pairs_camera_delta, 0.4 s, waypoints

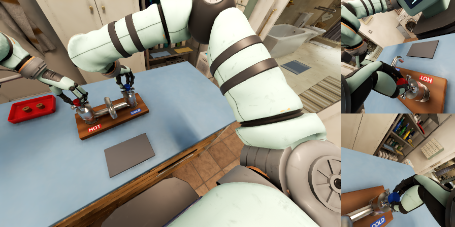R -185 -115 476, -8 60 80, 42 -70 57, 18, tips 10 24 104, 20 55 105, 5 55 105. L -335 -45 408, -8 60 80, -99 1 -10, 16, tips 22 -26 104, 20 -56 105, 4 -53 105. Base. Camera 466, 8 -60 -79

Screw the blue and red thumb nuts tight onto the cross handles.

R: position x=+0 y=-2 z=+0 rotation rx=-0.6 ry=+2.7 rz=+3.1 grip=-15 thumb thumb_x=+7 thumb_y=+21 thumb_z=-7 index index_x=-1 index_y=-9 index_z=-3 middle middle_x=+0 middle_y=-9 middle_z=-4 | L: position x=+0 y=+0 z=-1 rotation rx=-0.6 ry=+1.5 rz=+2.4 grip=-15 thumb thumb_x=-15 thumb_y=-17 thumb_z=-7 index index_x=-1 index_y=+13 index_z=-4 middle middle_x=+1 middle_y=+9 middle_z=-4 | base forward=+0 left=+0 turn_left=+0.0
